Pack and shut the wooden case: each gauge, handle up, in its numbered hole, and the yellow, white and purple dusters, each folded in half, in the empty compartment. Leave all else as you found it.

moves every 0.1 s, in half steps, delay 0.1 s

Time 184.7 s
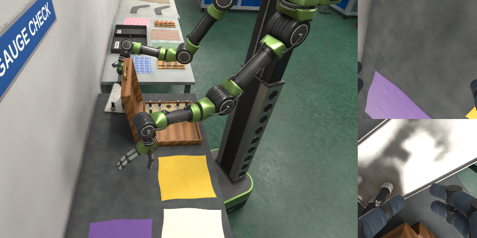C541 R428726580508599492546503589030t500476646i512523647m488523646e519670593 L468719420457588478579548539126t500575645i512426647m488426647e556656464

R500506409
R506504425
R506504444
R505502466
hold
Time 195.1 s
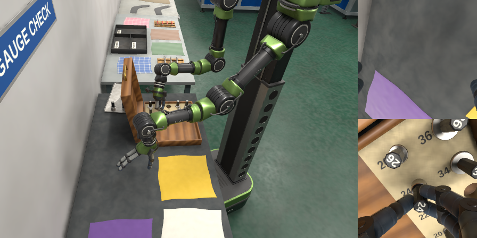C541 R488734539508600501531496595005t500489645i512511646m488512646e567681593 L468719420457588479578548540126t500575645i512426647m488426647e556656464

R501508502
R501508502
R501508502
R501506502
R503506500
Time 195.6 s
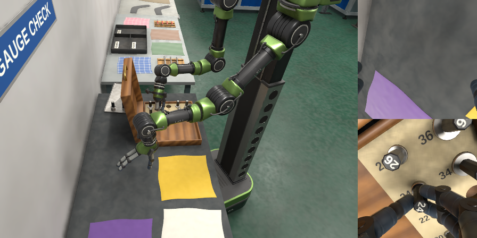C541 R488736539508600501531496595005t500489645i512511646m488512646e567681593 L468719420457588479578548540126t500575645i512426647m488426647e556656464

hold
hold
hold
Rt500512495i500488495m500488494
Rt500504499i500496499m500496499
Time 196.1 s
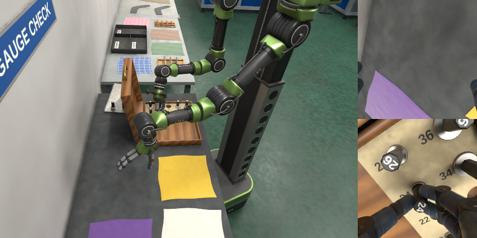C541 R488737539508600501531496595007t500489645i512512647m488513647e567681593 L468719420457588479578548540126t500575645i512426647m488426647e555656464

Rt500499500i500501500m500501500
Rt500498500i500502500m500502500
Rt500497500i500503500m500503500
Rt500496500i500504500m500504500
R501500502t500488500i500512500m500511500
hold
Ri500507500m500506500
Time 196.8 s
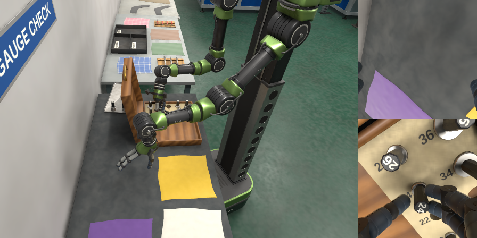C541 R488737539508600501531496595027t500478645i512522647m488522647e567681593 L468719420457588479578548540126t500575645i512426647m488426647e555656464

hold
hold
hold
R501478502
R501458504
R500436518
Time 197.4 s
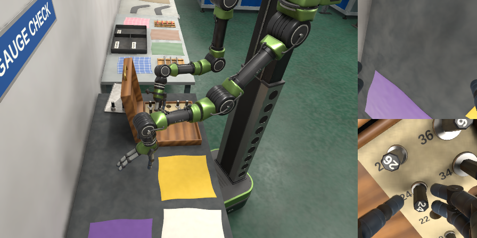C541 R488735539508600501531497595032t500475645i512524647m488524647e567681593 L468719420457588479578548540126t500575645i512426647m488426647e556656464

R500430540
R498438568
R495454592
R489472606499496498500
R481484612496492498500
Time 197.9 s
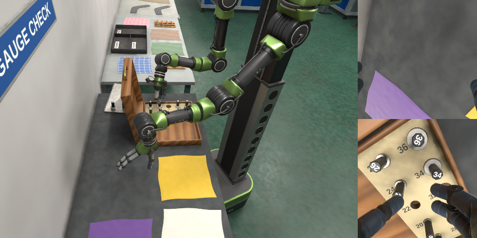C541 R487722553508600500531497595032t500475645i512524647m488524647e570681593 L468719420457588479578548540126t500575645i512426647m488426647e556656464

R476492615495490497500
R473496617496490498500
R471498616496490498500
R467500611496490498500
R454500596495488497500
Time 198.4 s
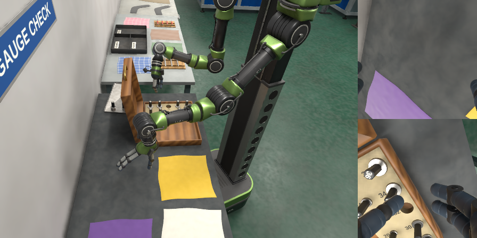C541 R481722577509600496524501597032t500475645i512524647m488524647e565681591 L468719420457588479578548540126t500575645i512426647m488426647e555656464

R435500578495488497500
R414500557493486498500
R398502539493486498500
R389502523493486498500
R387504511493486498500
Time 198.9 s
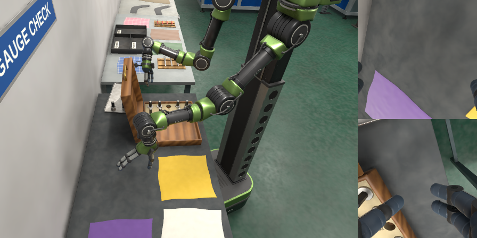C541 R462722589512599492514506599032t500475645i512524647m488524647e543679595 L468719420457588479578548539126t500575645i512426647m488426647e555656464

R388506494493486498500
R389508480492486499500
R391508470492486499500
R392508465492486499500
R399508458492486499500
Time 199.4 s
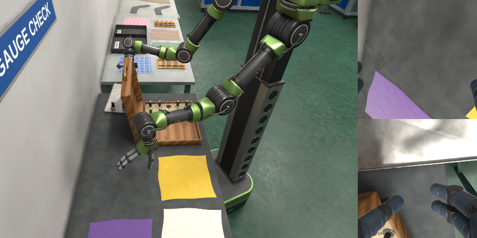C541 R438725585515598487504512599032t500475645i512524647m488524647e516668598 L468719420457588478578548539126t500575645i512426647m488426647e556656464

R414508450492488499500
R445508431
R473506412
R501506395
R514502389
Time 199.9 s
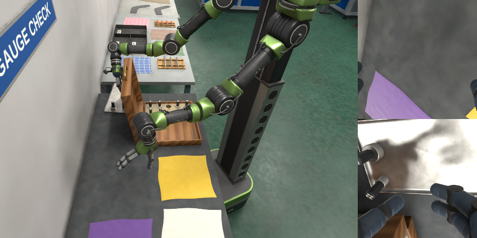C541 R426727570517597485498516599032t500475645i512524647m488524647e502658593 L468719420457588478579548539126t500575645i512426647m488426647e556656464

R525502395
R530502410
R530500431
R526500451
R517498471
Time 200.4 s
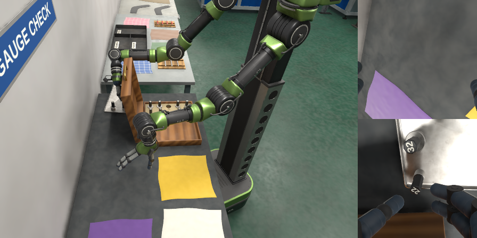C541 R431727552516597485498516599032t500475645i512524647m488524647e507662586 L468719420457588479578548540126t500575645i512426647m488426647e556656464

hold
hold
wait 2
R503506500
R503514500
R501526502
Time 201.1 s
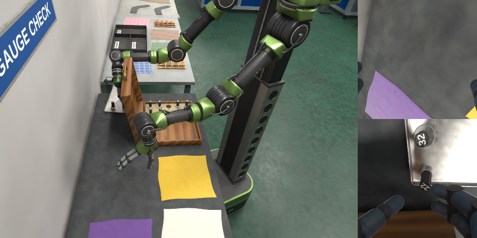C541 R432728550516597485499516599032t500475645i512524647m488524647e508663585 L468719420457588479578548539126t500575645i512426647m488426647e556656464

R503534503
R503538503
R503536503500500503500
R501528502
R501518502
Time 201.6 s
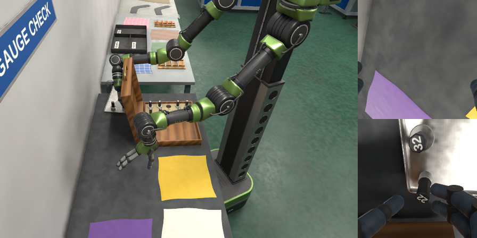C541 R432736550516597484498516599032t500475645i512524647m488524647e506662585 L468719420457588478578548539126t500575645i512426647m488426647e556656464

R501510502
hold
R503500500
hold
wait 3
R504496499
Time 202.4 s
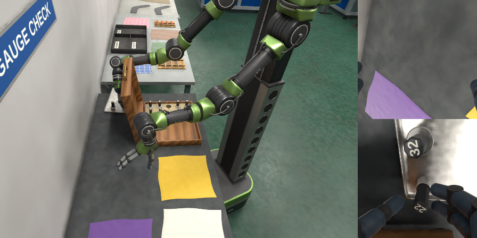C541 R431738551515598484498516599032t500475645i512524647m488524647e506661585 L468719420457588479578548539126t500575645i512426647m488426647e556656464

hold
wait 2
Rt500503501i500495500m500496500
R503498500t500504501i500494500m500495500
Rt500504500m500495500
Rt500506500i500494500m500495500
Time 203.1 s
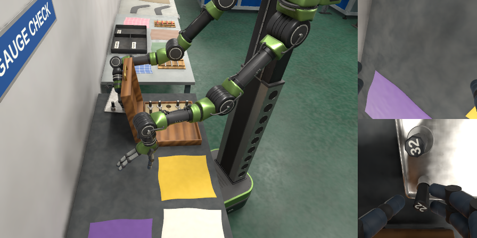C541 R432738550515598484498516599026t500478646i512520647m488521647e506661585 L468719420457588479578548539126t500575645i512426647m488426647e556656464

Rt500506500i500494500m500495500
Rt500505500i500494500m500495500
Rt500506500i500494500m500495500
Rt500506500i500494500m500495500
Rt500506500i500494500m500495500
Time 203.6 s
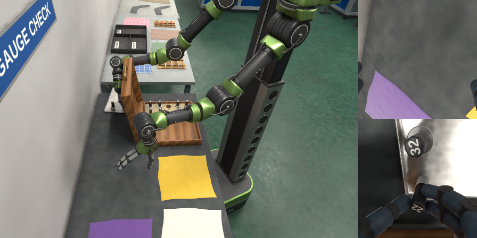C541 R432738550515598484498516599011t500485646i512513647m488514647e506661585 L468719420457588479578548539126t500575645i512426647m488426647e556656464

Rt500504498i500496498m500497499
Rt500510495i500491496m500492497
Rt500517491i500486493m500487494
Rt500518490i500484492m500485493
Rt500518491i500484492
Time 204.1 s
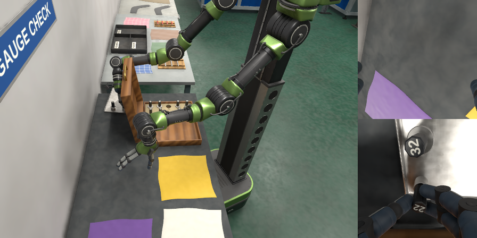C541 R432738550515598484498516599006t500488645i512511647m488512647e506661585 L468719420457588479578548539126t500575645i512426647m488426647e556656464

Rt500511496i500488495m500489496
hold
hold
R501482507
R496468517
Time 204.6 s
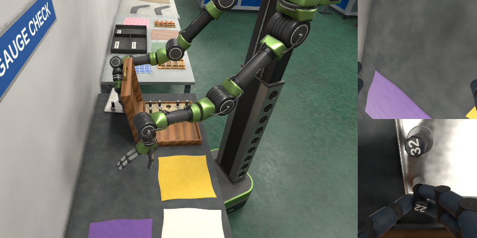C541 R432738550515598484498516599006t500488645i512511647m488512647e506661585 L468719420457588479578548539126t500575645i512426647m488426647e556656464

R487458543
R480458571
R477460595t500513494i500487494m500488494
R480462608t500515493i500485494m500486494
R486466614t500517492i500484493m500485493
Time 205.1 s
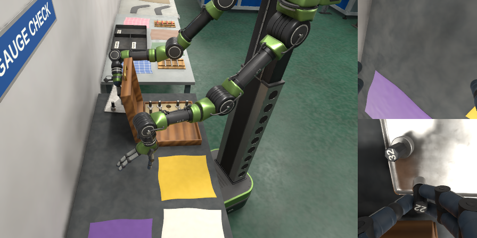C541 R428730563515598484498516599006t500489645i512511647m488512646e504660591 L468719420457588479578548540126t500575645i512426647m488426647e556656464

R493466613
R509466601
R531468584502502499500
R564470561502504499500
R591470540503506500500
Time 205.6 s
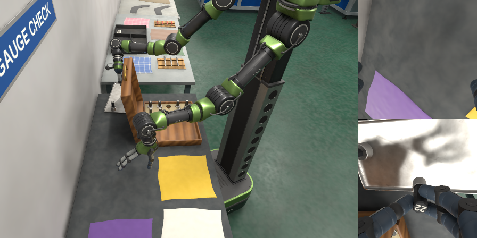C541 R429723585515598484499516599005t500489644i512510647m488512646e507662600 L468719420457588478579548539126t500575645i512426647m488426647e556656464

R612472524503508500500
R618472519504510499500
R619476515503510497500
R620480509503510497500
R619486496502510499500
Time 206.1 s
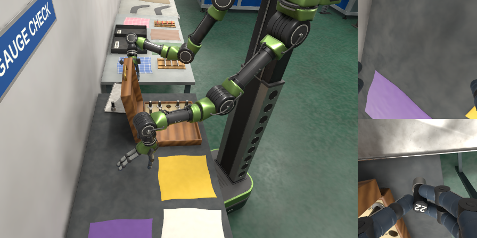C541 R452718591514598485505514599005t500489644i512510647m488512646e532675598 L468719420457588479578548540126t500575645i512426647m488426647e556656464

R619492486503512497500
R615496473503512497500
R607496462503514497500
R590498439503514497500
R573498420502512499500
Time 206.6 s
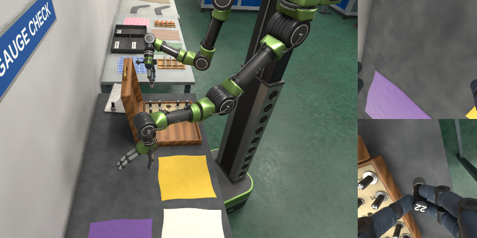C541 R476717586513598486515512598005t500489644i512510647m488512646e556681592 L468719420457588478578548539126t500575645i512426647m488426647e556656464

R560498402502512499500
R554498394502512499500
R551500391503512500500
R552500393503512500500
R556502395
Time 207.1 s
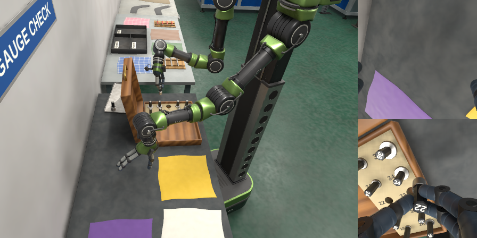C541 R488717565513598488524509597005t500489644i512510647m488512646e571680591 L468719420457588478578548540126t500575645i512426647m488426647e555656464

R559506398t500516493i500484492m500485493
R560514405
R558522414497502500500
R544540438
R528554462
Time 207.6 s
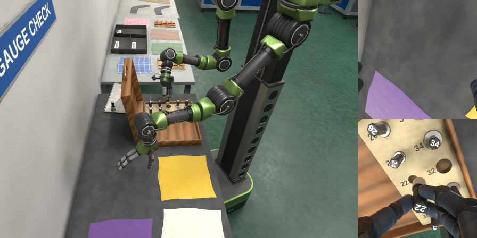C541 R500719544513599488527508596005t500489644i512510647m488512646e579679597 L468719420457588479578548540126t500575645i512426647m488426647e555656464

R512558484
R506550495
R503530500
hold
R501502502
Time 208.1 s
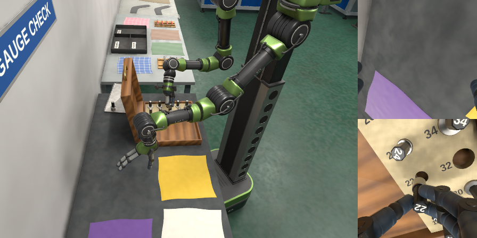C541 R502730541513598487527509596005t500489644i512510646m488512646e580679598 L468719420457588479578548540126t500575645i512426647m488426647e555656464

hold
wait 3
R498500501
hold
hold
hold
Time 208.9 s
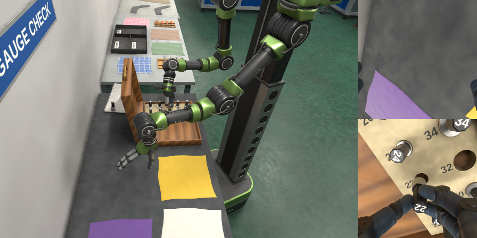C541 R502730541513598487527509596005t500489644i512510646m488512646e580679598 L468719420457588479578548540126t500575645i512426647m488426647e555656464

R501500502503500500500
R503500500507500499500
R502502499510500499500
R502502499510500499500
R500504500511500501500
R500504500510500499500
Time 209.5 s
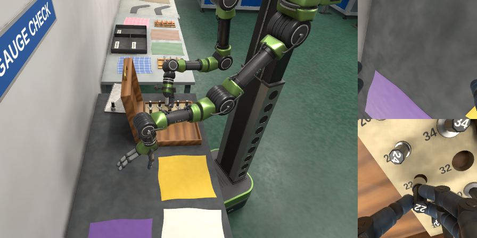C541 R502731541513599493527504596005t500489644i512510646m488512646e578679598 L468719420457588479578548540126t500575645i512426647m488426647e555656464

hold
hold
R503498500
Rt500515494m500484493
hold
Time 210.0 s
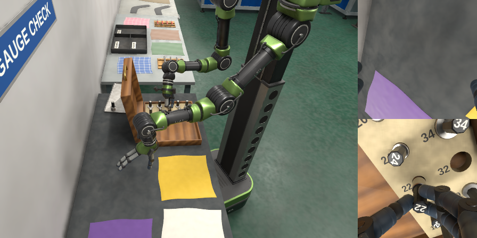C541 R502731541513599496527500596005t500489645i512510646m488512646e577680598 L468719420457588479578548540126t500575645i512426647m488426647e555656464

hold
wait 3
R503500503
R503502503
hold
R503504500
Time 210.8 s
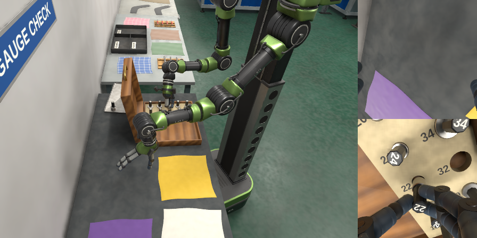C541 R502732541513599496527500596005t500488645i512510646m488511646e577679598 L468719420457588479578548540126t500575645i512426647m488426647e555656464

R503506500
R501508502
R500508500
R501508502
R503508500
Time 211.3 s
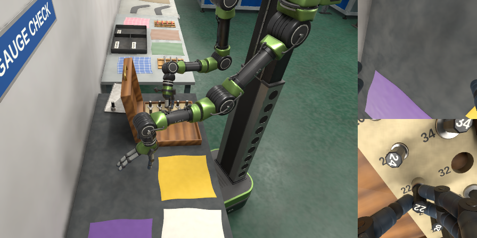C541 R502733541513599496527500596005t500488645i512510646m488511646e577679598 L468719420457588479578548540126t500575645i512426647m488426647e555656464

R501508502
R501508502
R501508502
R503508500
R503508500
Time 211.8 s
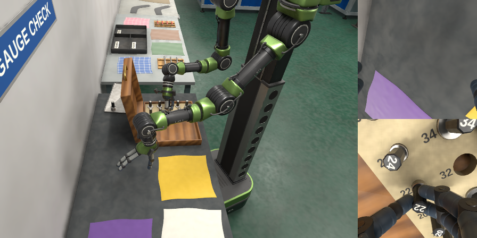C541 R502735541513599496527500596005t500488645i512510646m488511646e577679598 L468719420457588479578548540126t500575645i512426647m488426647e555656464

R503508500
R501506502
hold
hold
hold
Rt500508497i500492497m500492497
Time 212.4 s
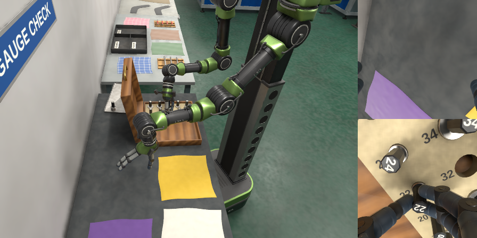C541 R502737541513599496527500596006t500488645i512510647m488512647e577679598 L468719420457588479578548540126t500575645i512426647m488426647e555656464

Rt500499500i500499500m500499500
Rt500498500i500502500m500501500
Rt500497500i500503500m500503500
Rt500497500i500504500m500504500
Rt500492500i500509500m500508500
Rt500490500i500512500m500511500
Rt500492500i500509500m500508500
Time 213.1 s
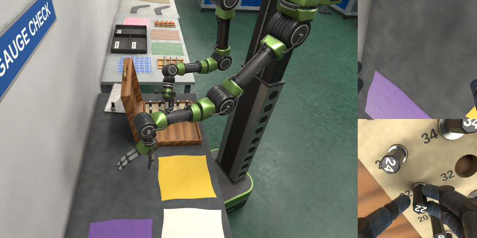C541 R502737541513599496527500596023t500479645i512519647m488519647e577679598 L468719420457588479578548540126t500575645i512426647m488426647e555656464

hold
hold
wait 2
R503480500
R500460503
R492440515
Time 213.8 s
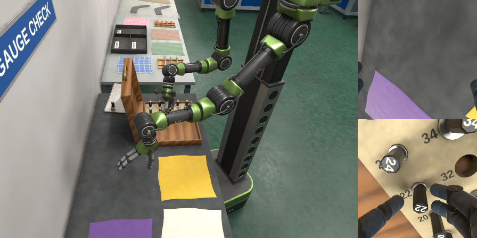C541 R502735541513599496527500596032t500475645i512524647m488524647e577679598 L468719420457588479578548540126t500575645i512426647m488426647e555656464

R481434533
R464440556
R450456576
R444470591501498502500
R445480598501496502500
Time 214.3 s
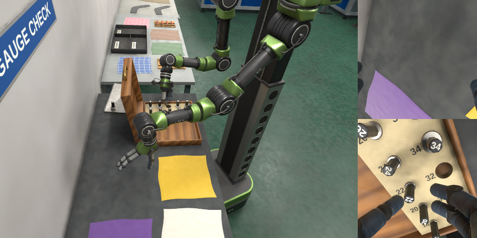C541 R495723551513599496527500596032t500475645i512524647m488524647e574680594 L468719420457588479578548540126t500575645i512426647m488426647e555656464

R449488603500494503500
R453494608500494503500
R456498608498494504500
R456500608498494504500
R448500599498494504500
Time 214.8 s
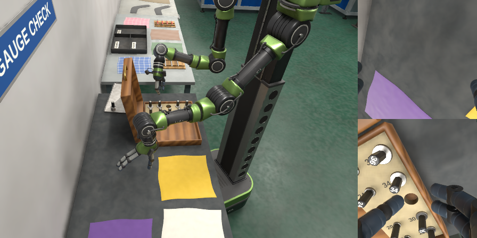C541 R484721573511599495523502597032t500475645i512524647m488524647e566681591 L468719420457588479578548540126t500575645i512426647m488426647e555656464

R438500587498492504500
R421500564498492504500
R405500546498492504500
R393500530498492507500
R390502520498492507500
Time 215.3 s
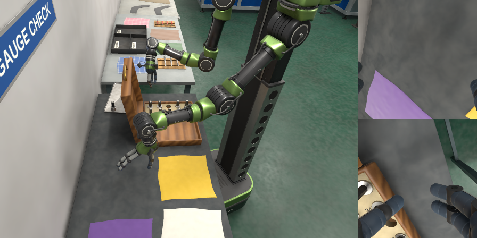C541 R468722588509599493518505598032t500475645i512524647m488524647e548680594 L468719420457588479578548539126t500575645i512426647m488426647e555656464

R389504507498492507500
R391504494497492505500
R390506484497492505500
R391506476497492505500
R390508472497494505500
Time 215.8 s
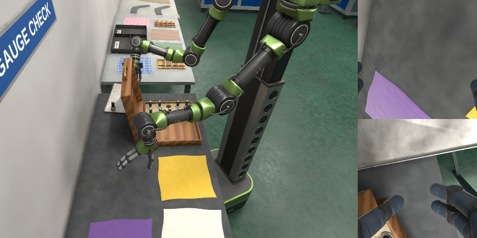C541 R446723589506599492512508599032t500475645i512524647m488524647e530675597 L468719420457588478578548539126t500575645i512426647m488426647e556656464

R391508470498494507500
R397508468498494507500
R406506460498494507500
R432504440497496505500
R456504419
